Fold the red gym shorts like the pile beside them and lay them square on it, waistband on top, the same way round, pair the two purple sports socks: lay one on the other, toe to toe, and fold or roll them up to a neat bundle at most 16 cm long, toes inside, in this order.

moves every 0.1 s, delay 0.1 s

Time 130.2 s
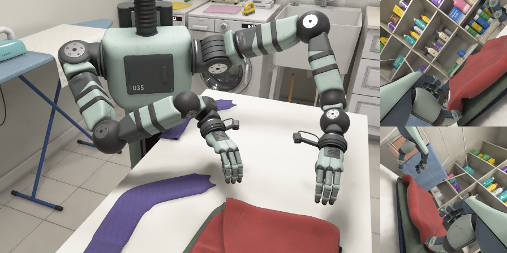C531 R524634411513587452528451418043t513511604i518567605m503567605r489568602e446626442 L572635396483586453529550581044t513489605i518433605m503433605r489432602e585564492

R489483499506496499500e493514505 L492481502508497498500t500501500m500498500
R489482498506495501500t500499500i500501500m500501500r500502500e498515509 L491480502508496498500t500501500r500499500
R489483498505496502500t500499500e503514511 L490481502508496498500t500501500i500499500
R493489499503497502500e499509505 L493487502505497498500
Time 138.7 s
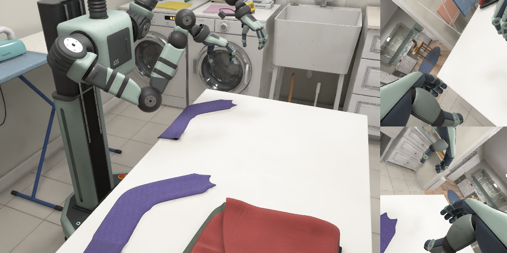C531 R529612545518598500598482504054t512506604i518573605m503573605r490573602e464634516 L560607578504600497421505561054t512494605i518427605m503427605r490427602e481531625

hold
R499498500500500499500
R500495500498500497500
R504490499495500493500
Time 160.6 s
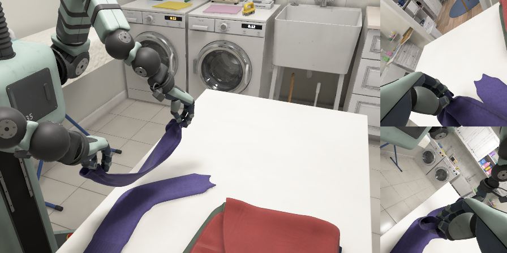C531 R448621402506598518533481592000t513544600i522546605m503551605r490545602e376561342 L493621451492600496410491458000t512459601i518449606m503451605r490456602e434529482

hold
hold
hold
hold
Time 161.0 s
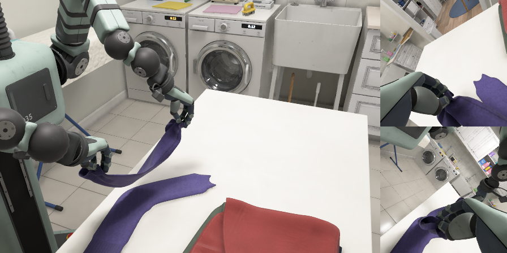C531 R448621402506598518533481592000t513544600i522546605m503551605r490545602e376561342 L493621451492600496410491458000t512459601i518449606m503451605r490456602e434529482

hold
R497502499 L497502499
R495505498 L495505498
R494506497501500500500 L494507498
R495507497501500499500 L495507498
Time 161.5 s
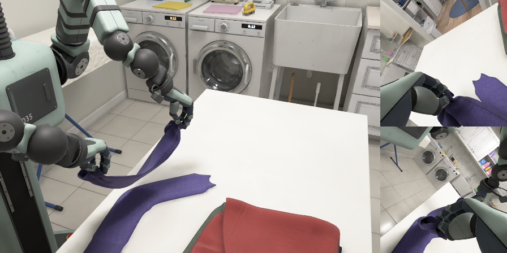C531 R447622401506598518533481592000t513544600i522546605m503551605r490545602e375562341 L492622450492600496410491458000t512459601i518449606m503451605r490456602e434529481

R495508497501500499500 L495508497499500501500
R495509497 L495509496
R495509496501500500500 L496510496
R496510495 L497511496
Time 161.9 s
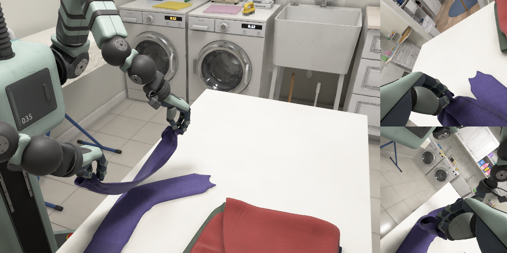C531 R445626399507598520533479592000t513544600i522546605m503551605r490545602e373565340 L490626448491600496410490458000t512459601i518449606m503451605r490456602e436531479

R497511495501500499500 L497511496500500501500
R498512495502500499500 L498512496499500502500
R499512494503499499500 L502513496499501502500
R502513492503499499500 L505514495499501502500
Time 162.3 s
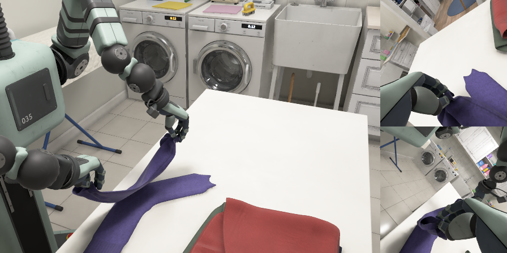C531 R444630396508597522533477592000t513544600i522546605m503551605r490545602e372567339 L489630446490599495410489458000t512459601i518449606m503451605r490456602e437533477

R505514491503499499500 L508515494499501503500
R507515491503500499500 L511515493498501503500
R508516491504500498500 L513515492498501503500
R509515491504500498500 L513515493498501503500
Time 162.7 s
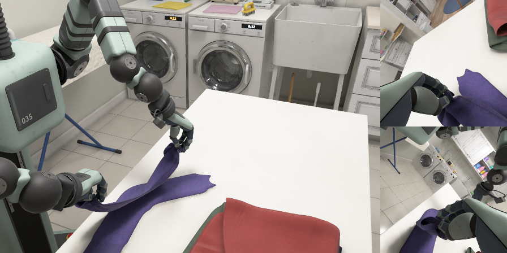C531 R447637392509596527532471590000t513544600i522546605m503551605r490545602e374572337 L493637443485599493410484460000t512459601i518449606m503451605r490456602e444539474

R508514491503499499500 L512515493498501503500
R507514492503499499500 L512514494498501502500
R506514493504500498500 L510513495499501502500
R504513494504499498500 L508512496499502503500
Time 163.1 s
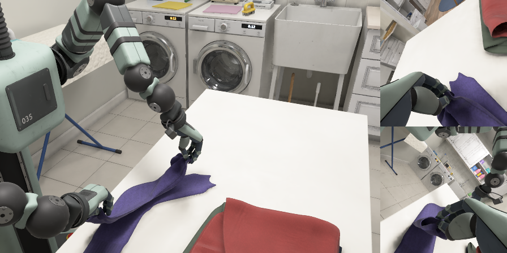C531 R450643389511594532530467589000t513544600i522546605m503551605r490545602e378574337 L498643440481598492410480461000t512459601i518449605m503451605r490456602e449543472

R503512495504499499500 L506512497498501503500
R503511496504499499500 L506512498498501503500
R503510496504499498500 L506511498498501503500
R503509496504499498500 L506510498499501503500
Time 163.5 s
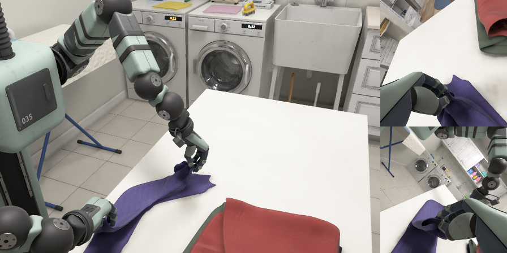C531 R452649386512592538528460587000t513544600i522546605m503551605r490545602e381580337 L502649437476597490411474463000t512459601i518449605m503451605r490456602e454549471

R502509496504499499500 L505509498499501502500
R502508497503499499500 L504508499499501502500
R501507498503499499500r500499500 L504507499499501502500
R501506499 L503506500499501502500
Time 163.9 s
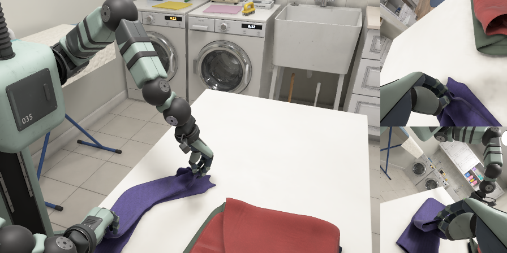C531 R453653384513589543526455585000t513544600i522546605m503551605r490545602e383584337 L504653436473596489411471465000t512459601i518449605m503451605r490456602e457553470

R500504499501500499500
R500501500 L500501501
hold
hold
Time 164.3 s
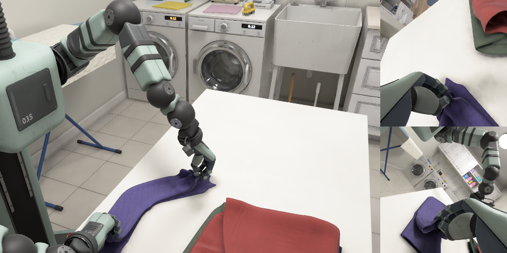C531 R454655383514588545525453585000t513544600i522546605m503551605r490544602e383585337 L504655436471595489411469466000t512459601i518449605m503451605r490456602e457554470

hold
hold
R500500500501500500500 L501501501499500501500
R500502499 L503503500499500502500
R500503499502500500500 L505504500
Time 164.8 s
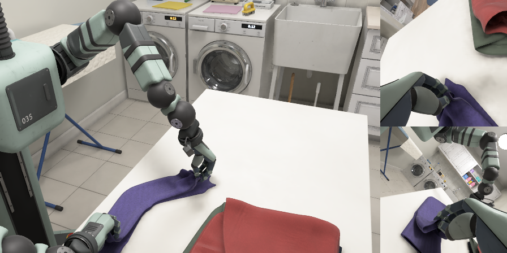C531 R454655383514588546525452584000t513544600i522546605m503551605r490544602e383585337 L505655435470595488412468466000t512459601i518449605m503451605r490456602e458555471

R500502499 L504503500500500501500
R499501498501500500500 L503502500500500501500
R499500499 L503501501
R499499500497500501500t502512494i495488495m501493497r500501500 L502500501500499498500t504486493i499516494m501507497r500499500
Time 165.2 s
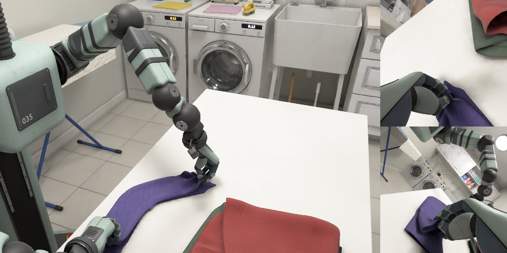C531 R454656382514587547525451583000t513544600i522546605m503551605r490544602e384587337 L507656435469594488412467466000t512459601i518450605m503451605r490456602e459557470

R499498500494500502500t500498501i495495498m501496499r499504500 L502499501501499495500t502500500i499507498m500503499r500496500
R499497500492500502500t500484504i496505500m500501500r500507500 L501498501502500494500t501513503i499499500m500497500r500493500
R499498499492500503500t500485504i498503500m500498500r500504500 L500498502503500493500t500512504i498501500m500499500r500495500
R499498499492500503500t502481504i498506500m500501500r500506500 L500499502503500493500t500516503i499497500m500496500r500494500
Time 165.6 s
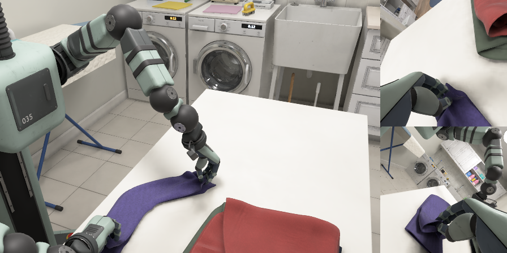C531 R454656381512591540526459587000t511536602i518548605m503551605r490549602e384583337 L508656435475596490410473465003t513465603i518450605m503450605r490451602e458557469

R499498499492500502500t501492502i499503501m500501500r500502500 L501499502502500493500t500507501i500499500m500499500r500498500
R499497499492500502500t500494500i499505500m500504500r500505500 L502499502502500494500t500505500i500496500m500496500r500495500
R498498498492500502500t500495500i500506500m500507500r500507500 L502499503502500494500t500505500i500493500m500494500r500493500
R497499496494500502500i500506500m500507500r500507500 L504499503502501495500t500505500m500494500
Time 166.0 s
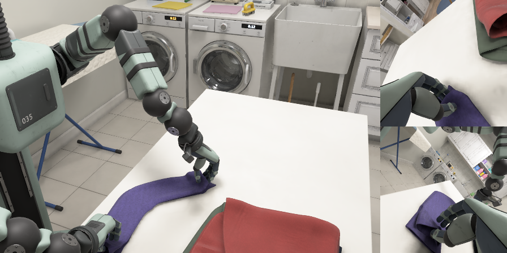C531 R453655380508595529528469591016t513524605i517553605m503553605r490553602e385578338 L509656436484599494408483464016t513475605i517447606m503447605r490447602e456556466

R497499493495500501500t500501500i501500500m500501500r500501500 L507499503t500499500i500499500m500499500r499500500
R497499490496500501500t500499500i500502500m500502500r500502500e499498500 L510499504501501498500t500501500i500499500m500499500r500499500
R496500488496500501500t500498500i500502500 L512500505t500502500i500498500m500498500r500498500
R495500486496500501500 L513500505500501498500
